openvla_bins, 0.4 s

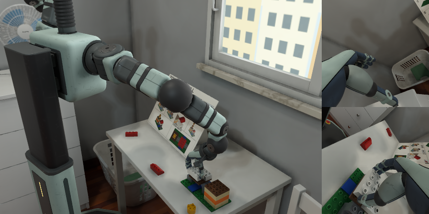R 131 247 1112, 3 90 44, -52 -36 77, 58, tips 13 4 105, 20 75 105, 6 75 105, -9 36 47. L -474 -345 1482, 1 90 43, -67 33 -67, 81, tips 13 10 103, 18 -89 104, 3 -90 105, -11 -90 102. Base. Camera 792, -1 -90 -43

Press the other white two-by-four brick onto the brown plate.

129 130 128 128 128 128 139 128 128 128 128 128 128 128 128 128 128 128 128 128 128 128 128 128 128 255 128 128 128 128 128 128 128 128 128 128 128 128 128 128 128
